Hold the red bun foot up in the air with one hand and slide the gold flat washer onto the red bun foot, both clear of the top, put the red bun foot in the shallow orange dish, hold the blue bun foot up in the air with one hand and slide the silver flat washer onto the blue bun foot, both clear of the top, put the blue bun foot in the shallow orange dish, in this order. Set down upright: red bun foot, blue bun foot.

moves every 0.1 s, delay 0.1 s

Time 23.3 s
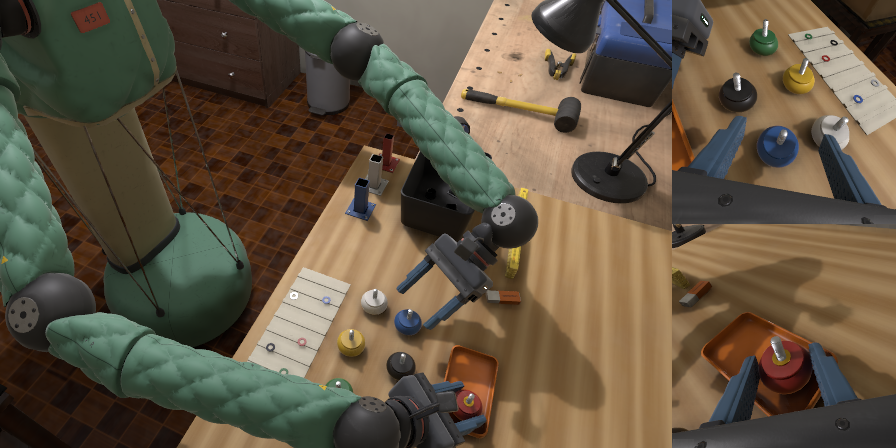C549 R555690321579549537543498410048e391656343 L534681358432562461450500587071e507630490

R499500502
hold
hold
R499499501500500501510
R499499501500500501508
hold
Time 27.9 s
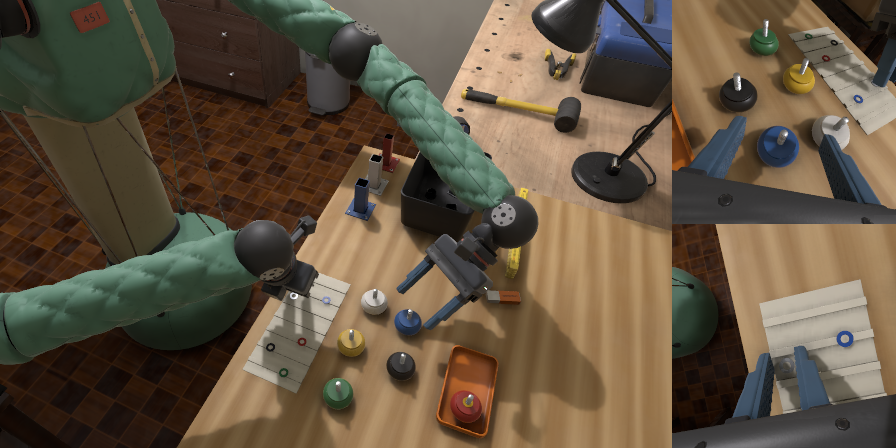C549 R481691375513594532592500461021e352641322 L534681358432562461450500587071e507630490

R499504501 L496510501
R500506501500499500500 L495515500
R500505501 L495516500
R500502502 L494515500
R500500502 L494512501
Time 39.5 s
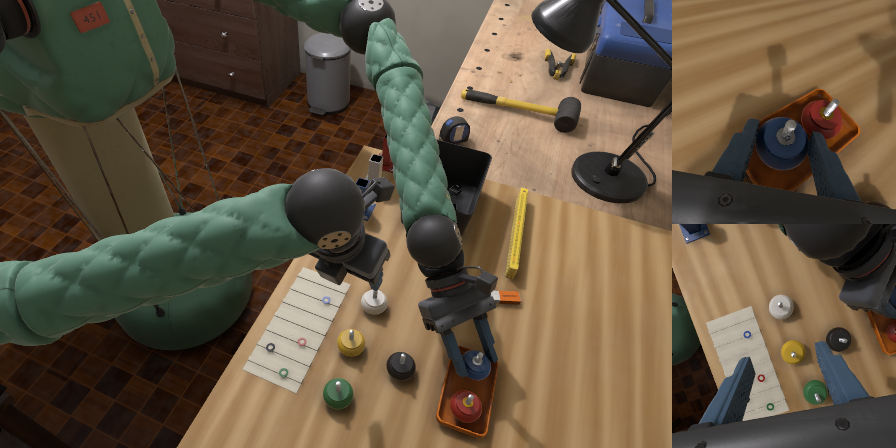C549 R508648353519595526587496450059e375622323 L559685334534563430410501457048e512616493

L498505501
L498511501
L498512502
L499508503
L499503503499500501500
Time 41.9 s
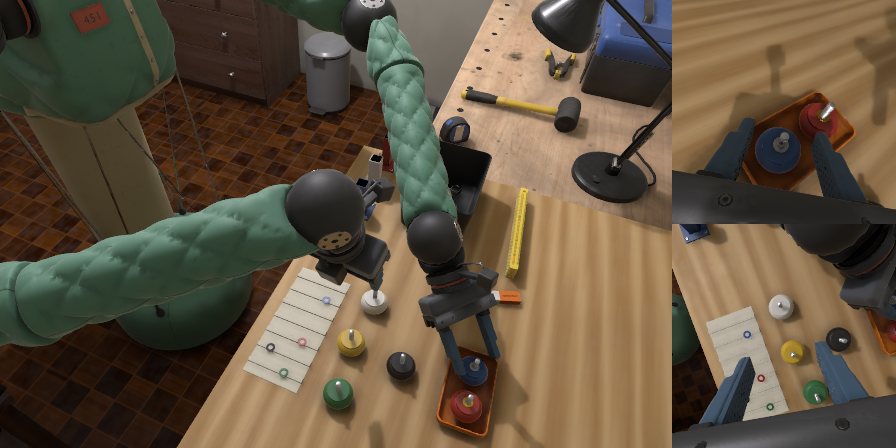C549 R509648353519595526587496450059e375622323 L559679335534562430410500457056e514613495

L496453508500500500500e503478503
L496463508e502485500
L496477505
L499488503
L499495502
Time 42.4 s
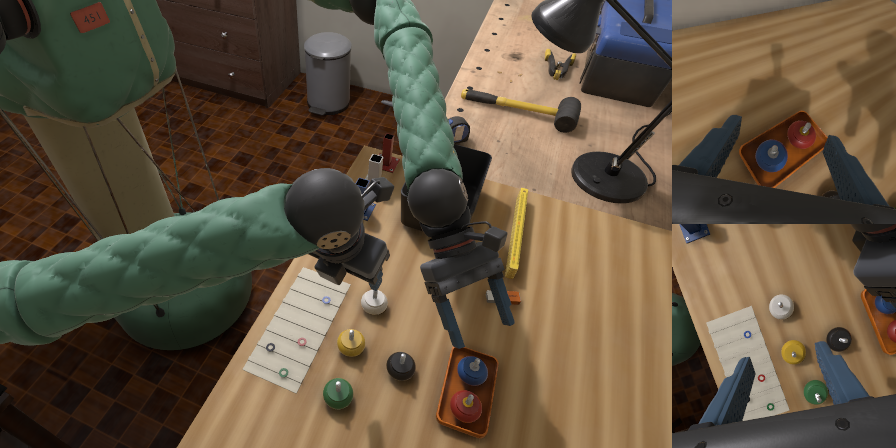C549 R508648353519595526587496450059e375622323 L558662337534562430410500457080e517603499

hold
R499498502
hold
hold
L499498502
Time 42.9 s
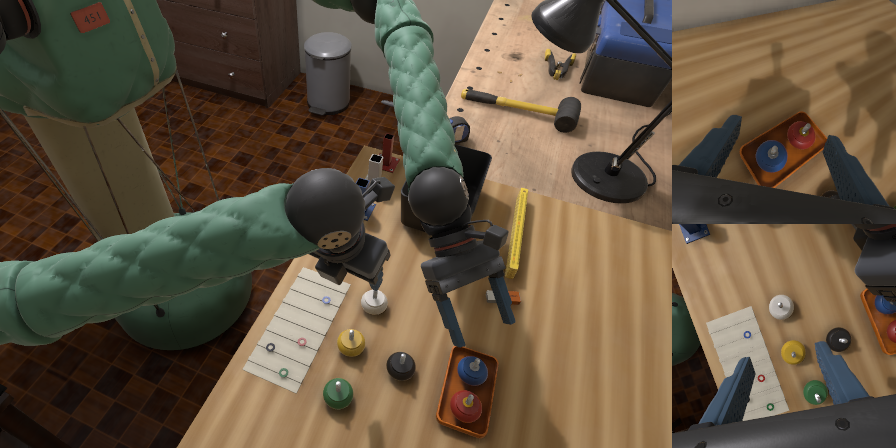C549 R508648353519595526587496450059e375622323 L557662337534563430410500457080e517603500

hold
hold
hold
hold
hold
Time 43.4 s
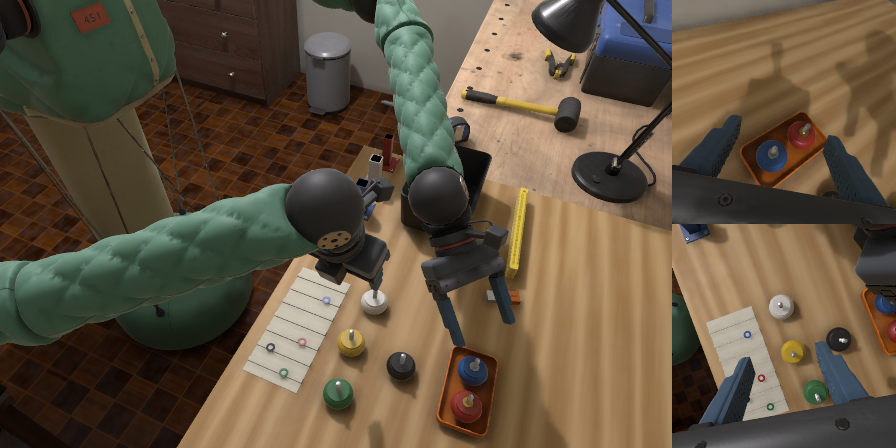C549 R508648353519595526587496450059e375622323 L558662337534563430410500457080e517603500

done
